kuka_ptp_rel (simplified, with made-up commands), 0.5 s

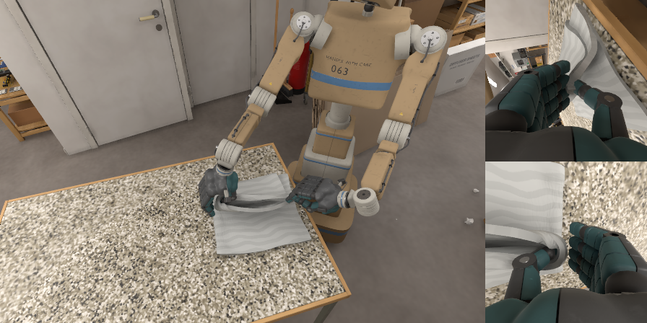R joints 52 21 48 7 -89 58, 717 -381 128, 17 -21 -96, 51 -82 27, 13, tips 0 -22 181, 43 17 183, 14 17 183, -14 17 183, -43 17 183. L joints 45 0 46 67 -88 -99, 574 -92 129, -18 -87 -46, 21 42 -88, 0, tips 0 23 179, 43 -3 183, 14 -3 183, -14 -3 183, -43 -3 183. Torso joints 547. Camera 1260 -39 1049, -63 -25 -74, -35 94 -3

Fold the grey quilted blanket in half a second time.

R: PTP_REL {A1 -0.05, A2 -0.04, A3 0.22, A4 -0.03, A5 -0.16, A6 0.05}
R: GRIP(13.9)
R: SET_thumb({thumb_x 0.0, thumb_y -1.7, thumb_z -0.3})
R: SET_index({index_x 0.0, index_y -4.1, index_z 0.1})
R: SET_middle({middle_x 0.0, middle_y -4.1, middle_z 0.1})
R: SET_ring({ring_x 0.0, ring_y -4.1, ring_z 0.1})
R: SET_little({little_x 0.0, little_y -4.1, little_z 0.1})
L: GRIP(0.0)
